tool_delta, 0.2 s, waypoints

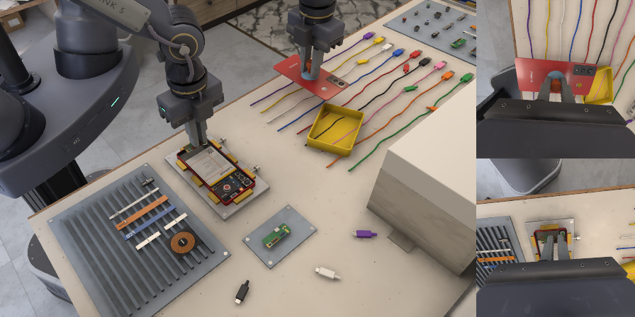R -103 526 527, 0 100 0, 77 0 64, 8. L 134 493 694, 0 100 0, 64 0 -77, 18. Camera 1372, -3 75 67, 100 5 0

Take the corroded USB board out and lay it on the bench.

R492542498500500500492 L500500500500500500482
